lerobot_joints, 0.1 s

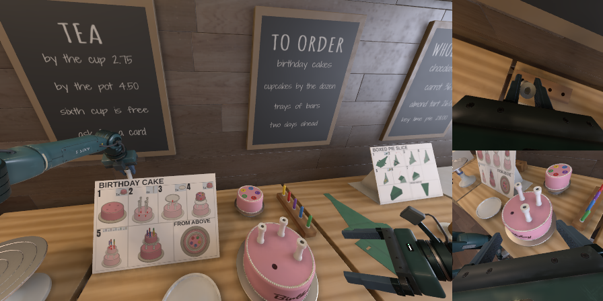R joints 5 47 9 120 -87 81 -41, 406 -232 201, 31 75 -58, 92 -38 -1, 110. L joints 105 55 -117 53 -86 59 27, 615 561 212, 39 21 -90, 46 -89 0, 25. Torso joints 392. Base. Camera 120 18 575, 90 17 -40, 19 -98 0
{"right_j1.pos": 4.6, "right_j2.pos": 46.5, "right_j3.pos": 9.1, "right_j4.pos": 120.2, "right_j5.pos": -86.6, "right_j6.pos": 81.0, "right_j7.pos": -40.8, "right_grip.pos": 100, "left_j1.pos": 104.8, "left_j2.pos": 55.3, "left_j3.pos": -116.9, "left_j4.pos": 53.5, "left_j5.pos": -86.4, "left_j6.pos": 59.4, "left_j7.pos": 26.6, "left_grip.pos": 23, "t1.pos": 392.1, "forward.pos": 0.0, "left.pos": 0.0, "turn_left.pos": 0.0}

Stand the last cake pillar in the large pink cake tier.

{"right_j1.pos": 4.7, "right_j2.pos": 46.5, "right_j3.pos": 9.1, "right_j4.pos": 120.2, "right_j5.pos": -86.5, "right_j6.pos": 81.0, "right_j7.pos": -40.7, "right_grip.pos": 100, "left_j1.pos": 113.3, "left_j2.pos": 56.9, "left_j3.pos": -119.3, "left_j4.pos": 60.9, "left_j5.pos": -87.1, "left_j6.pos": 64.5, "left_j7.pos": 28.7, "left_grip.pos": 0, "t1.pos": 391.5, "forward.pos": -0.2, "left.pos": -0.1, "turn_left.pos": 0.0}
